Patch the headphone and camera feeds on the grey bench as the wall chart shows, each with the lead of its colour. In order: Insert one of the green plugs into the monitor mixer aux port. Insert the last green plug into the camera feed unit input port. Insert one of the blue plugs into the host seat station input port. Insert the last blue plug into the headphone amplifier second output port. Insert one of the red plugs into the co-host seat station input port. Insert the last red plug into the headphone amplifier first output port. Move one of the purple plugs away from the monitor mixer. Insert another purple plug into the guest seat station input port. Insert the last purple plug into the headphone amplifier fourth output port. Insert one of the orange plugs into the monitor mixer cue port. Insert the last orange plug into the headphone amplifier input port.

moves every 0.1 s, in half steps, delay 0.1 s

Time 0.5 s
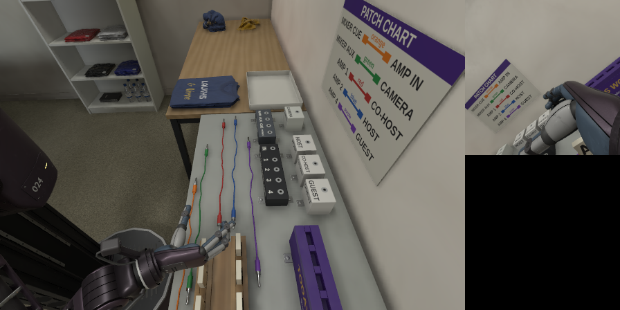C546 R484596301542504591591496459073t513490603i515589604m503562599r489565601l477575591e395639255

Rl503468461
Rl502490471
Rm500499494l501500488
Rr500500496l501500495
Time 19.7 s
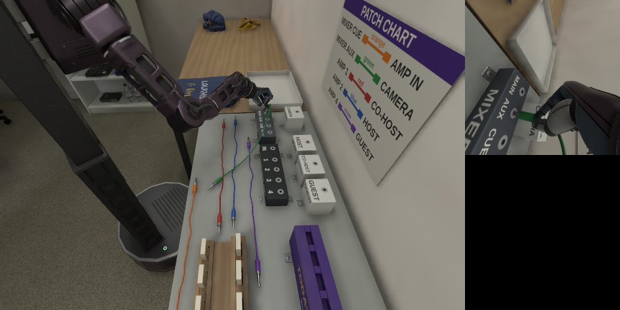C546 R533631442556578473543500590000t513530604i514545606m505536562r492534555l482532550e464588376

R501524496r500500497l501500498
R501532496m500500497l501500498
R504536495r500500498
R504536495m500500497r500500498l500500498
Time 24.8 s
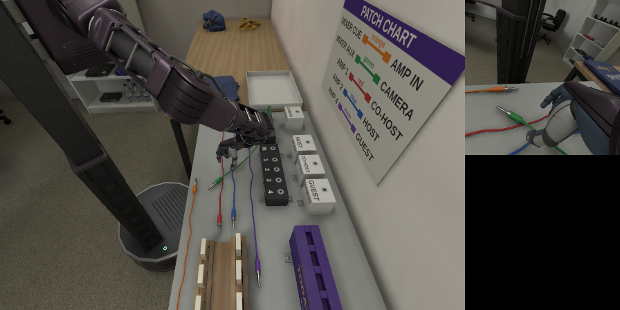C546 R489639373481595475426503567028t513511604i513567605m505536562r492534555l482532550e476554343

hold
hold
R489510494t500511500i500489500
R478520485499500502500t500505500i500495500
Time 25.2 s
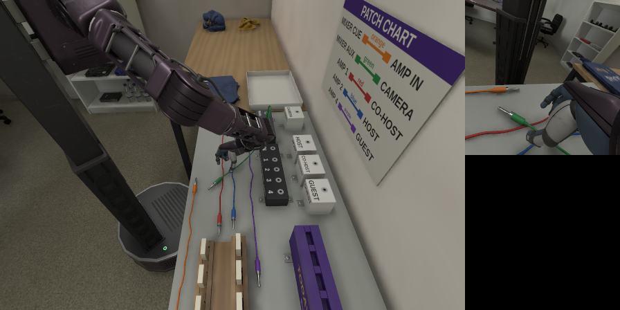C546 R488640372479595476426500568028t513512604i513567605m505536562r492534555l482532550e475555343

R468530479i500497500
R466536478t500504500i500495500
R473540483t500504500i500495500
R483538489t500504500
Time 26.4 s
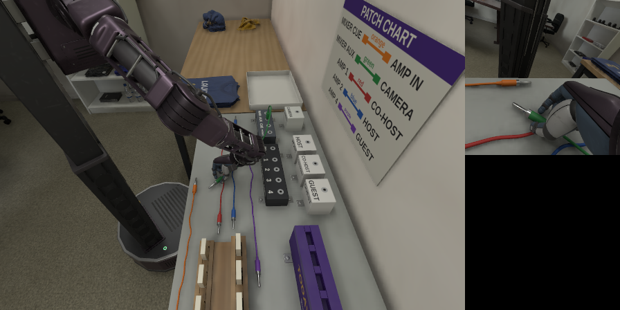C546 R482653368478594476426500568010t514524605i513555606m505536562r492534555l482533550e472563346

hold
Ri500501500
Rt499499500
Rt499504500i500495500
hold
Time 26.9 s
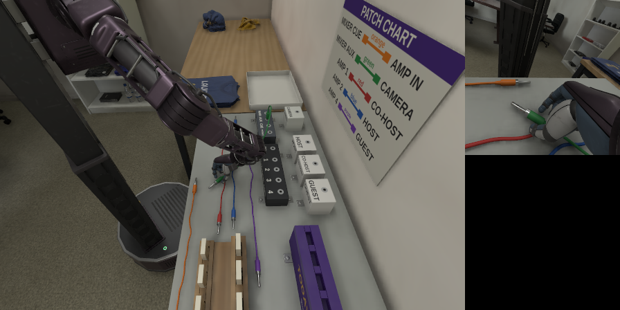C546 R483653369478595476426500568013t513521604i513557606m505536562r492534555l482533550e473563346

Rt500505500i500493500
Rt500505500i500494500
R499500502500498500500t500505500i501494500
Rt500505500i501493500
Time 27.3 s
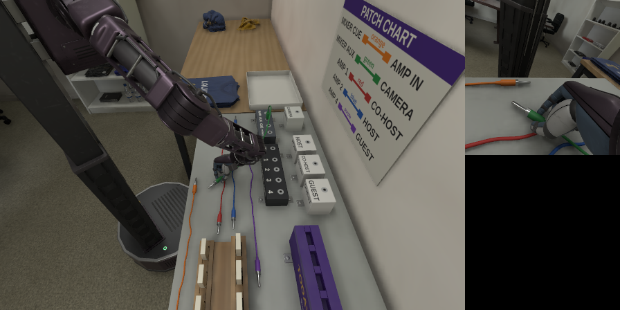C546 R483652369478595476426500568005t513526605i513551606m505536562r492534555l482533550e473563346

R500492503t500504499i501493498
R503476505500502500500t501512496i502486494m500500498r500500498l500500498
R513454513503504493500t502519493i504481491m500500497
R526436526508508481500t501513495i502489495r500500498l501500498
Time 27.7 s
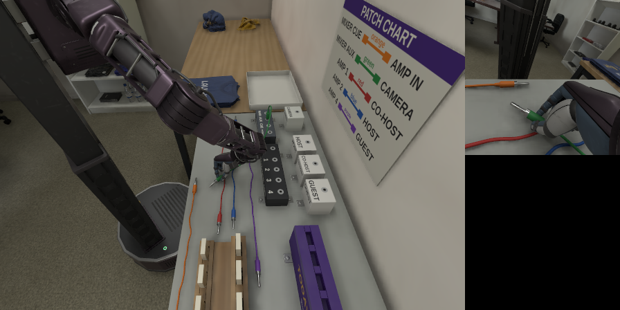C546 R483650369478595476426500568003t513527605i513548606m505537561r492534554l482533549e473561345

R537426537514512473500t501512496i502491497m500500497r500500498l501501498
R543426545515514468500t501510496i501492497r500500498
R550430550516514467500t501512496i502490496m500500497r500500498l500500498
R554436554518514465500t501514495i502487495r500500498l500500498
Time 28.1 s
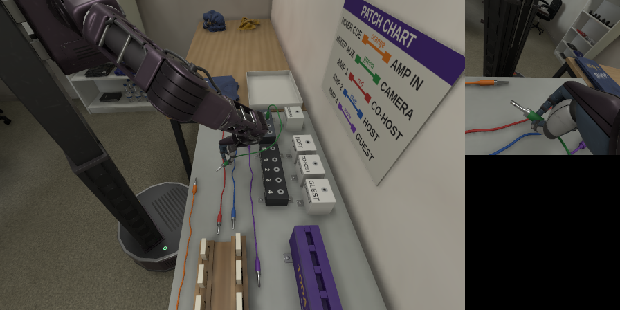C546 R492636377496599486433508574003t513527604i513548605m505537558r492534552l483534547e474548338

R557438556518514465500t502516495i503485494m500500497r500500498
R557444556518514465500t502518494i503483493r500500498l500500498
R561446559518514465500t502515495i503485494m500500498r500500498
R562450560518514465500t502513496i501487495m500501498l500501498
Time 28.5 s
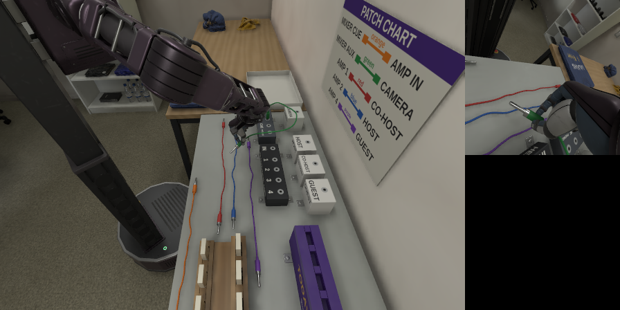C546 R504624388519598497443514581002t513528604i515548605m505537555r492534549l482533545e475537336

R564454561518514465500t501509497i499491497r499501498
R565458563518514465500t502510497i499490496
R564462564518514465500t502509497i501491497l500501499
R566466565518514465500t502510497i502490496r500501499
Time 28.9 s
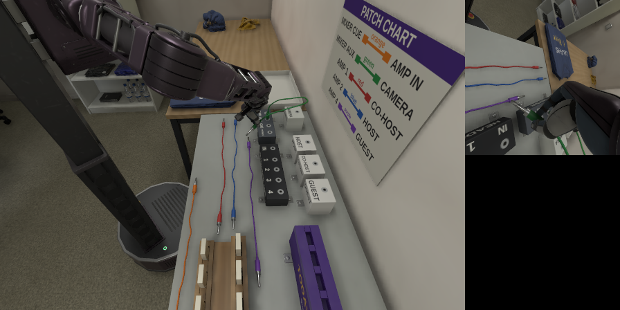C546 R518615400541591505455516588003t513528604i513549605m505538553r491535547l482534543e476536336

R567468567518514465500t501512496i502488496e511528519
R569472568516514464500t501514495i502486494r500501500
R567478569516514464500t501516494i502484494
R569484571516514464500t501518493i502482492
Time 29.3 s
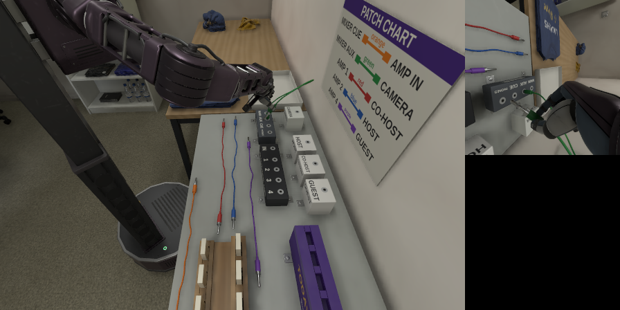C546 R533608414562578510467515593003t514528604i514548605m505538553r491536547l482535542e478542340

R572490570518514465500t502520492i503481491
R570498569518514465500i501480491
R570508569516514464500t505520492i499480490
R571520568516514464500t506520492i502480491
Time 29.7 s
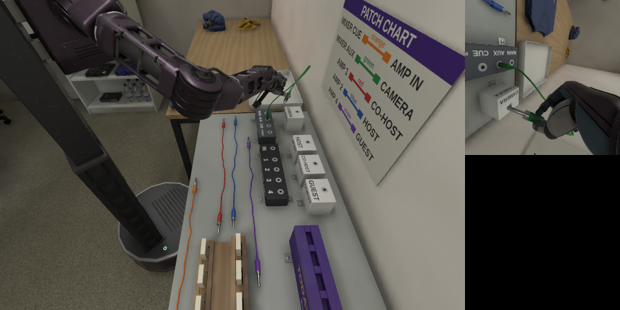C546 R548606428580559511479509597002t511529604i515548605m505538553r491536547l482535542e480555349

R567536564516514464500
R557550556515514466500
R539556541511512473500
R521554525505508484500
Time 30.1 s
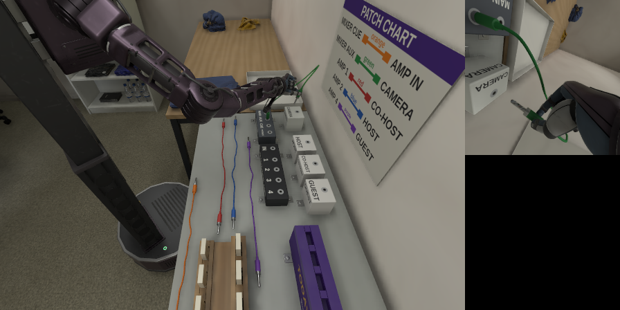C546 R562612440592538509490501599002t514528604i514548605m505538553r491536547l482535542e478573368

R508538509502504491500
Rt503518493i503484493
R497506500t500511497i502488496m500500499
Rt499509497i501490496
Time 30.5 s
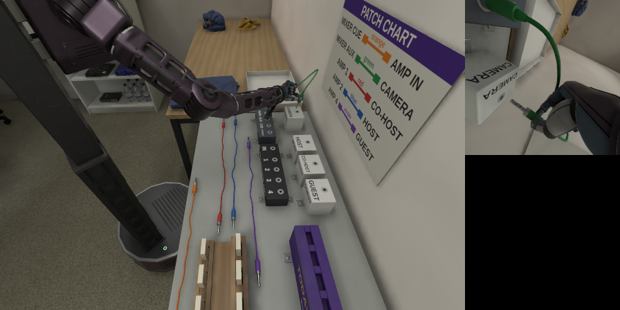C546 R564618442594533508492500600002t514528604i515548606m505538553r491536547l482535542e476578377

Ri500489496
hold
hold
hold
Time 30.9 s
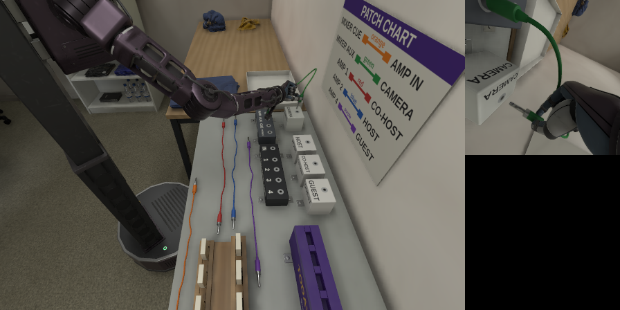C546 R564619442594533507492500600003t512527604i514548606m505538552r491536547l482535542e476578378

R494506501505500491500
R492516501508500481500
R490526500509500476500
R493526499508500478500
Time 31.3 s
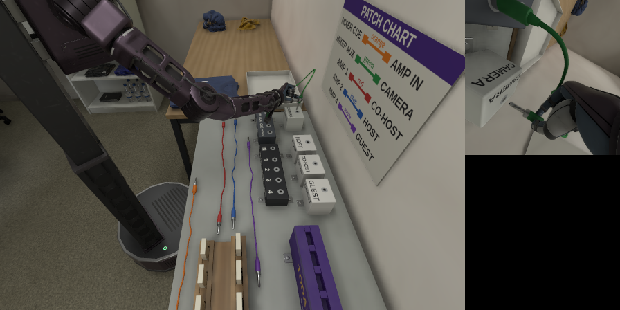C546 R563621442596525508492497600003t512528604i514548606m505538552r491536547l482535542e474580379

R494522501506500487500
R496516502503500493500
hold
Rt503512496i502487495
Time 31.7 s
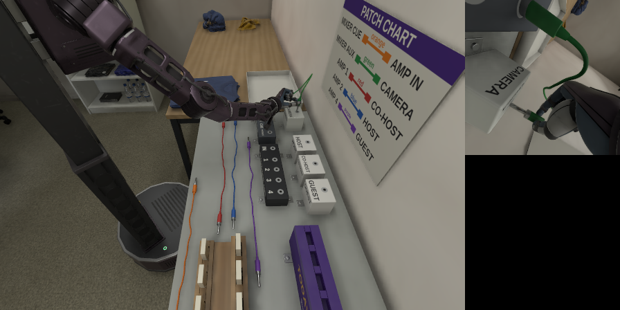C546 R563624442598516509491494599003t510528604i514548606m505538552r491536547l482535542e473582385

Rt504514496i502485494
Rt504516495i503483493
Rt504518494i503481492
Rt504519493i502479490
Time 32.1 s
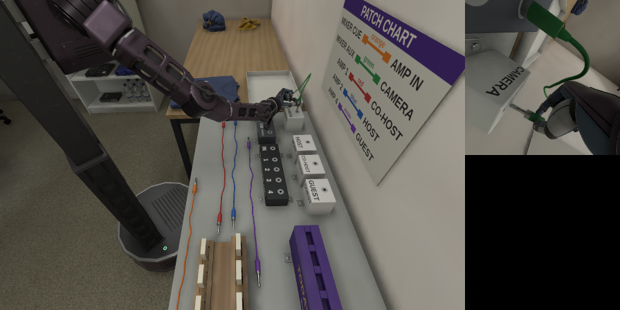C546 R563624442598515509491494599001t510529604i518548606m505538552r491536547l482535542e473582386

Rt505519492i499478489
R500498497t506517494i500480491
R500484500t508510497i500489495
R497476500t508507499i501494498m500500501l500500501
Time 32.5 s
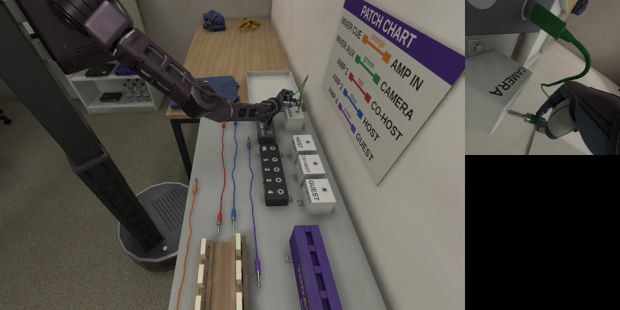C546 R563624442598516509492494599000t508529604i514546605m505538552r491536547l482535542e473582385

R496474502t507508498m500500502r500500501
R496482502t502509498i501492498
Ri501491497m500500502r500500501l501499501
hold
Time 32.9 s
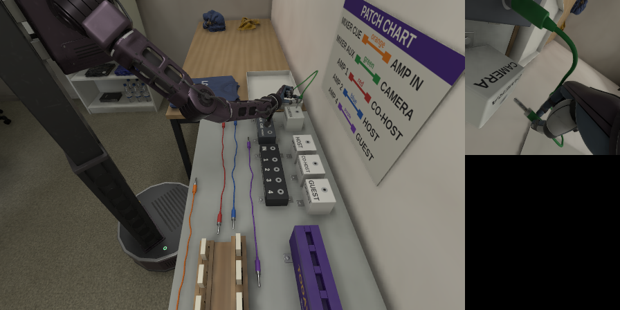C546 R563620442598516509492494599002t512528605i513547606m505538554r492536548l481535543e472583382

hold
hold
hold
hold
